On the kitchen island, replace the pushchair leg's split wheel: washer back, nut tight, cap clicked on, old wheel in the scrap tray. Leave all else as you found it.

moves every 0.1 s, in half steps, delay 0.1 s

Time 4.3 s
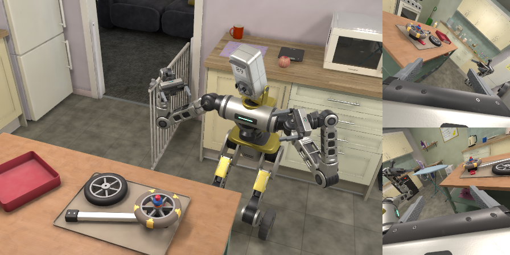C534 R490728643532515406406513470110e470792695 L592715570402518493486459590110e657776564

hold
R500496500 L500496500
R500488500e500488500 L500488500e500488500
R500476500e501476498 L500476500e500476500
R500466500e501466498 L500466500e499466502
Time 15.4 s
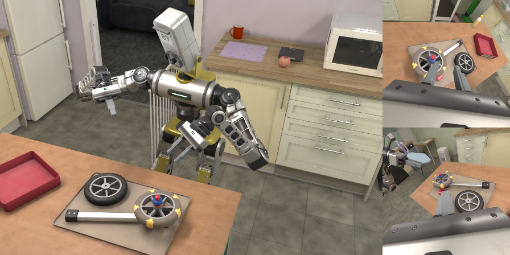C534 R429705562538545419409507460000e376728650 L486716512433565465440481578037e569735542

R541538407514496512500 L457578438501486474500
R539536406515496510500 L458574441501484474500
R539536406513496509500 L466558453500488478500
R539536406513496509500 L477540470500492486500
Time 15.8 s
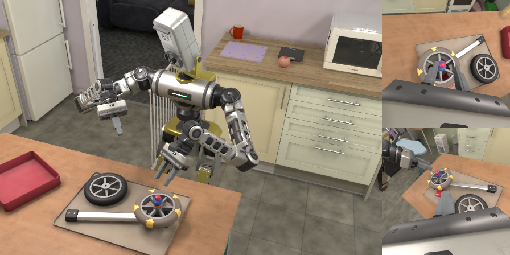C534 R438713542537557426409504458000e383728625 L476733499452578459430495571037e558734539

R539536406513498509500 L489520483
R537536405512498511500 L496506495498498499500
R537538405512496511500
R538538407513496509500
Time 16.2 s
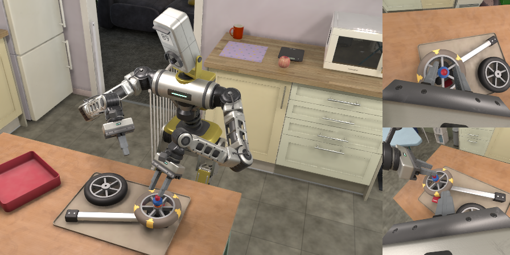C534 R446721521534566433410502456000e394725607 L473739495459580457427500568037e553734539

R534542412515496510500
R533548418517496511500
R526564433512498508500
R520580448
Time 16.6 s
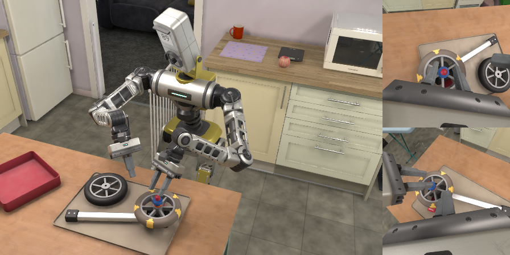C534 R454731502531577443412500453000e410719593 L473739495459580456427500568037e553734539

R510574471
R503552488 L500500500
R501528496
R501510498
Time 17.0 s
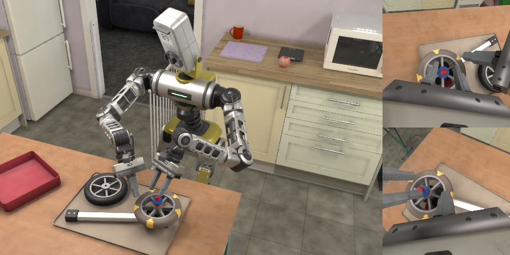C534 R457746495530578445412500452000e416724590 L473739495459580456427500568037e553734539

hold
hold
hold
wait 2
R499514502 L503510502
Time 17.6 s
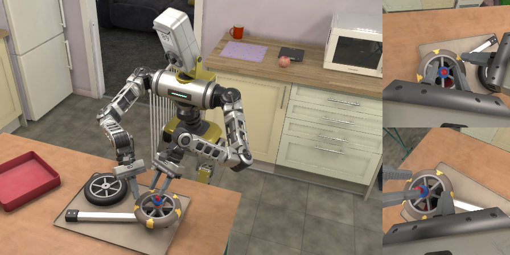C534 R457747494530578445412500453000e416724590 L473739495459580456427500568037e553734539

R501526503 L505520503
R502536504 L505530503
R502540504 L502534501
R501538503 L499528502
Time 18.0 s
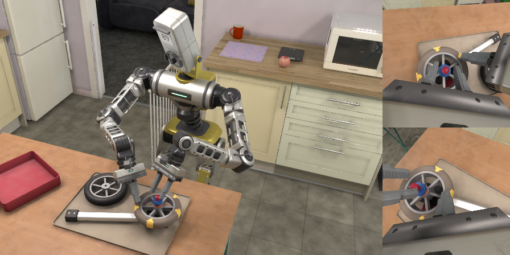C534 R457754495530578445412500453000e416728591 L474745495459580457427500568037e555737540

R500530500 L500518500
R502528501 L500510500
R502536501
R502536501
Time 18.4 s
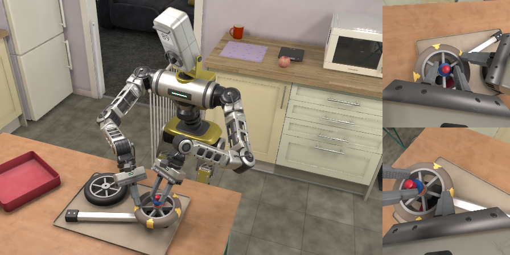C534 R457756495530576443412499453000e415729592 L474747496459580456427500568037e556738541

L499502497501500498463
R502536501
hold
hold
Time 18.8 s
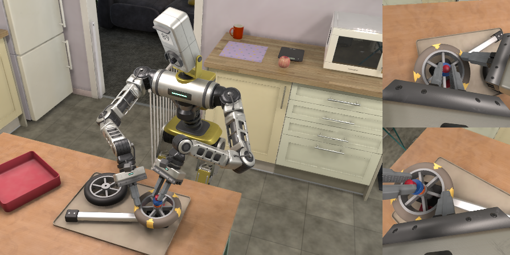C534 R457756495530576442412499453000e415730592 L474747496460580456427500568018e556738541

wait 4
L499504494
L497504493
hold
hold
R502540501 L499494494
R502542501 L499486494
L497476493
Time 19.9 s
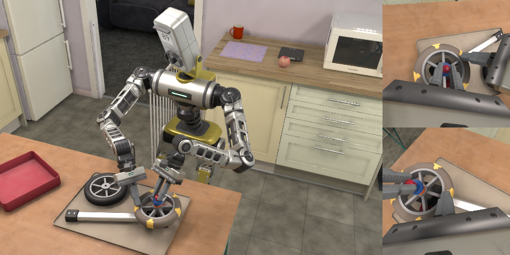C534 R457756495530575442412499453000e415730592 L474747496460581457427500568018e555737540

L497468493
L499466494
hold
hold
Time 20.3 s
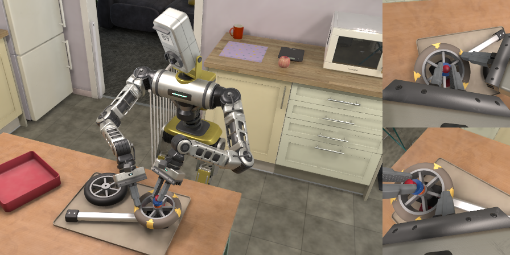C534 R457756494530575442412499453000e415730592 L474743495459580457427500568018e554735539

hold
hold
hold
L499508497
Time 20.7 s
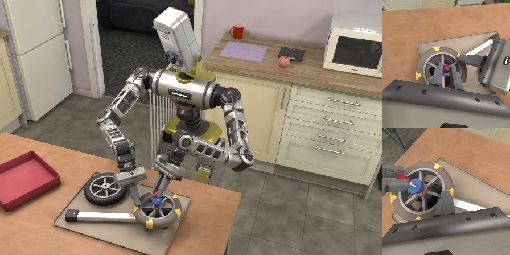C534 R457756495530575441412499453000e415730592 L474742495459580456427500568018e555735540

L501510496
L501510496
hold
hold
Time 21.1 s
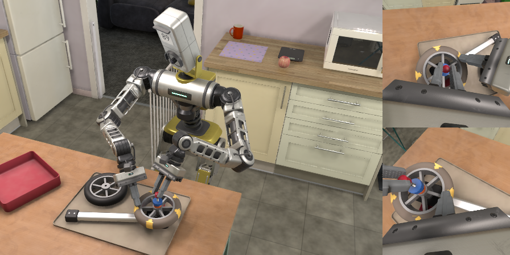C534 R457756495530575441412499453000e415730592 L474743495460580456427500568018e555736540

L499504497
L501504498
R502530504 L509502508
R501514503 L517498521
R501482503 L534498542502498501500
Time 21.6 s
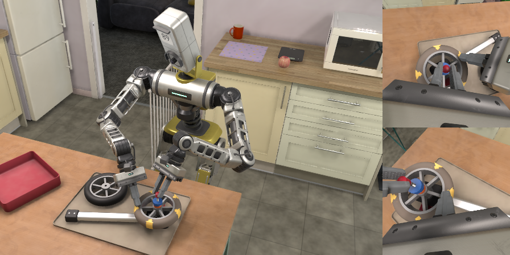C534 R457756495530575442412499453000e415730592 L475743496460580456427500568018e556736540

R496448502 L552498563e551518517
R483442501500510500500 L560510576500498500500
R466472501500524500500 L558526575501496498500
R452500499502532501500 L547554560
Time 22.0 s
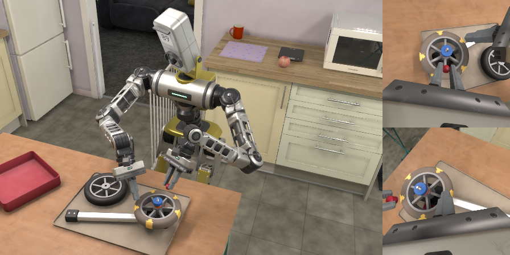C534 R455747495527577443409500458000e414725591 L487744511460580455426500567018e570740545

R451510498500534500500 L533580544
R455520499500532500500e491518511 L518596524500500500500
R462534499500530500500 L506602509
R471560500500520500500 L502592501
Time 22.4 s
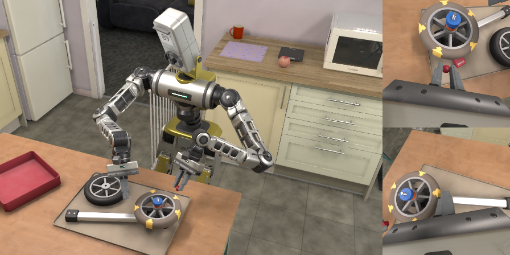C534 R446749495514578438402500478000e411726593 L493759518461581456425500566018e579746552

R480582501500508500500 L500576500
R490584501 L500552500
R497574501 L500532500
R500552500 L500514500
